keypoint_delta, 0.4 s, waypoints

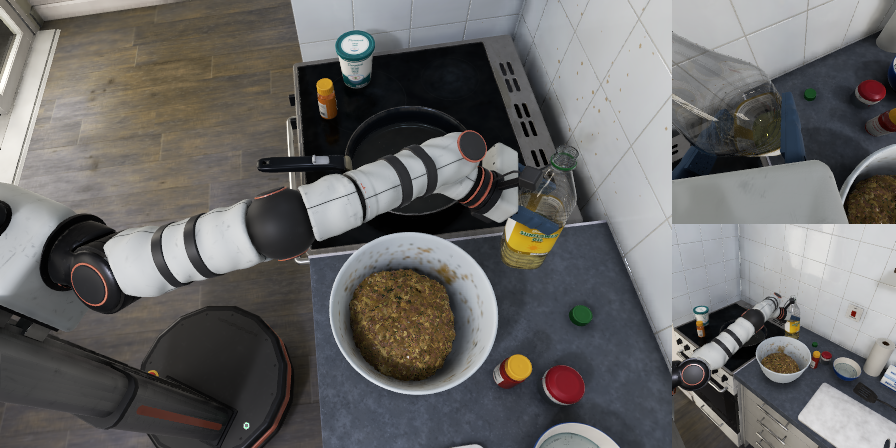R 277 672 335, 85 46 -26, -21 -16 -96, 74. Camera 860, -8 88 46, 100 9 0

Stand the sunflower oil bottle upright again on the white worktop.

R508528491507488489491515500
